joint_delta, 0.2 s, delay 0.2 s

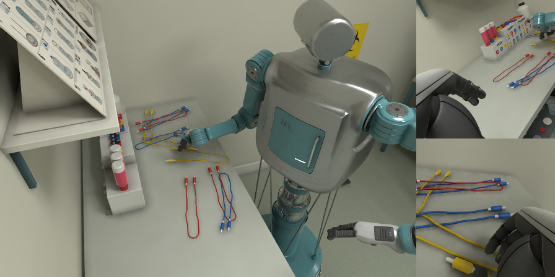R joints -10 12 11 110 -33 -102 138, 271 -500 27, 33 -41 -85, -77 -63 0, 12, tips 18 28 107, 17 66 108, 6 44 74. L joints 85 104 -95 122 133 -53 -48, 292 327 250, -18 -34 -92, -64 75 -15, 96, tips 15 12 123, 21 -106 124, 4 -106 125. Torso joints 372. Base. Camera 884 410 978, -51 -58 -64, -75 66 0

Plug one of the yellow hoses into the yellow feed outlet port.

R509497498494496495501499t500499500i500500499m500500500 B500500500
